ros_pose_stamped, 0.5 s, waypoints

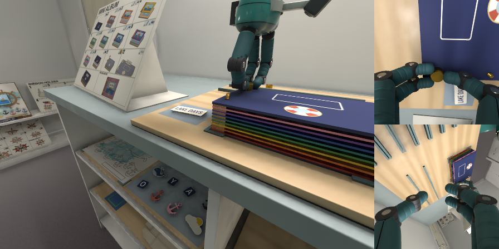R 517 -361 1016, -6 59 -80, -73 52 44, 27, tips 0 -23 145, 12 22 146, -12 21 146. L 476 -19 837, 0 -1 -100, -90 44 0, 12, tips 0 18 129, 12 -11 130, -12 -11 131. Base. Head 13 25. Camera 180 21 897, 88 21 -42, 23 -97 0
right_pose: {position: {x: 0.5169, y: -0.3611, z: 1.0161}, orientation: {x: -0.386, y: 0.867, z: 0.299, w: 0.098}}
right_gripper: {position: 0.0272}
right_thumb: {thumb_x: 0.0000, thumb_y: -0.0228, thumb_z: 0.1453}
right_index: {index_x: 0.0115, index_y: 0.0216, index_z: 0.1464}
right_middle: {middle_x: -0.0115, middle_y: 0.0214, middle_z: 0.1462}
left_pose: {position: {x: 0.4765, y: -0.0185, z: 0.8367}, orientation: {x: 0.529, y: -0.849, z: 0.003, w: 0.001}}
left_gripper: {position: 0.0117}
left_thumb: {thumb_x: 0.0000, thumb_y: 0.0177, thumb_z: 0.1290}
left_index: {index_x: 0.0115, index_y: -0.0114, index_z: 0.1305}
left_middle: {middle_x: -0.0115, middle_y: -0.0108, middle_z: 0.1306}
base: {forward: 0.0000, left: 0.0000, turn_left: 0.000}
head: {pan: 0.232, tilt: 0.434}

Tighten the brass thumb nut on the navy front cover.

right_pose: {position: {x: 0.5168, y: -0.3609, z: 1.0164}, orientation: {x: -0.386, y: 0.867, z: 0.299, w: 0.098}}
right_gripper: {position: 0.0268}
right_thumb: {thumb_x: 0.0000, thumb_y: -0.0229, thumb_z: 0.1450}
right_index: {index_x: 0.0115, index_y: 0.0217, index_z: 0.1463}
right_middle: {middle_x: -0.0115, middle_y: 0.0215, middle_z: 0.1462}
left_pose: {position: {x: 0.4762, y: -0.0180, z: 0.8358}, orientation: {x: 0.376, y: -0.926, z: 0.002, w: 0.000}}
left_gripper: {position: 0.0000}
left_thumb: {thumb_x: 0.0000, thumb_y: 0.0011, thumb_z: 0.1198}
left_index: {index_x: 0.0115, index_y: 0.0046, index_z: 0.1210}
left_middle: {middle_x: -0.0115, middle_y: 0.0029, middle_z: 0.1234}
